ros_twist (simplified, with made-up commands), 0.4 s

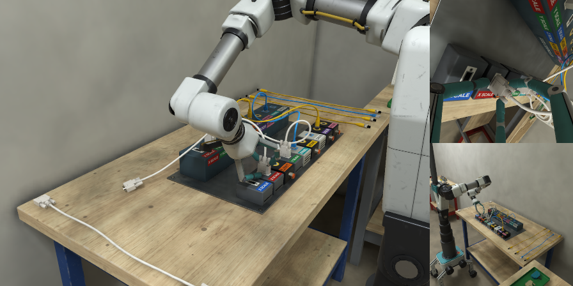R 386 -182 76, 1 -74 -68, 1 -68 74, 36, tips 0 -29 200, 20 10 201, -20 9 201. Base. Camera -22 609 532, 53 -74 -41, -82 -58 0

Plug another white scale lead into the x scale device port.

twist: {linear: {x: 0.000, y: 0.003, z: 0.001}, angular: {x: 0.55, y: 0.03, z: 0.00}}
gripper: {position: 0.022}
thumb: {thumb_x: 0.000, thumb_y: 0.000, thumb_z: 0.000}
index: {index_x: 0.000, index_y: 0.000, index_z: 0.000}
middle: {middle_x: 0.000, middle_y: 0.000, middle_z: 0.000}
cmd_vel: {linear: {x: 0.000, y: 0.000}, angular: {z: 0.000}}
